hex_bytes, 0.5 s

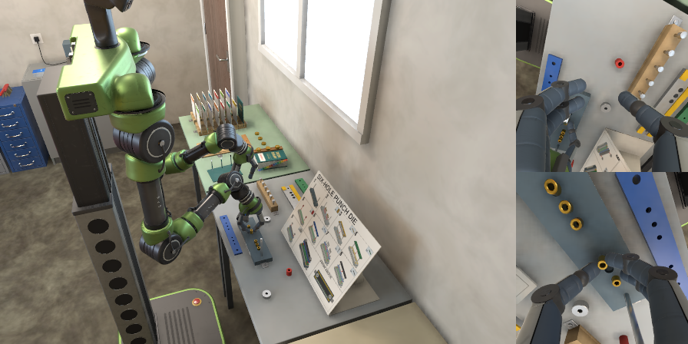R -51 1071 1143, 0 100 0, -99 0 13, 14, tips 0 -11 146, 12 12 145, -12 29 147. L -78 953 1320, 0 100 0, 81 0 59, 38, tips 0 28 146, 12 -27 147, -12 -28 147. Base. Camera 1935, -1 57 82, 100 2 0

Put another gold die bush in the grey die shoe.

7FF7F582D8207B5800FFF800800800800800800800800800800800800800800800B2B800800800800800800800800800800800800
